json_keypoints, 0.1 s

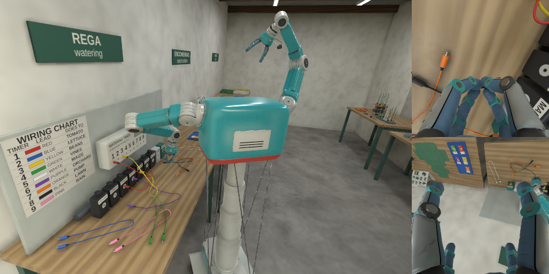R 287 -184 817, 57 28 -77, -26 95 15, 126, tips 0 -73 123, 72 0 123, 0 72 123, -72 0 123. L 323 355 97, 6 18 -98, -55 83 11, 6, tips 0 10 122, 5 0 121, 0 -10 121, -16 0 123. Base. Camera -937 465 777, 89 -26 -36, -26 -96 5
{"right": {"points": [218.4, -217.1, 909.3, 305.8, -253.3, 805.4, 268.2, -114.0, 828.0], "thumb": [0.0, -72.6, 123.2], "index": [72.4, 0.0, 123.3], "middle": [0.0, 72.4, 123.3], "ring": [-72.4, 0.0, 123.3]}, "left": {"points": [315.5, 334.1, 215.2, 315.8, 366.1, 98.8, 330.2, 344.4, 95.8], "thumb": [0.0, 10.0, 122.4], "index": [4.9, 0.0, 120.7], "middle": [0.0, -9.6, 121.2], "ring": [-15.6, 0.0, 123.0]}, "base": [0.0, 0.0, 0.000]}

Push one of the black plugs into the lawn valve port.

{"right": {"points": [218.5, -217.0, 909.2, 305.9, -253.3, 805.4, 268.3, -113.9, 827.9]}, "left": {"points": [306.1, 369.5, 204.5, 315.6, 403.1, 89.2, 322.6, 384.6, 86.1], "thumb": [0.0, -6.3, 112.2], "index": [-13.4, 0.0, 106.6], "middle": [0.0, 11.2, 107.4], "ring": [8.4, 0.0, 108.0]}}
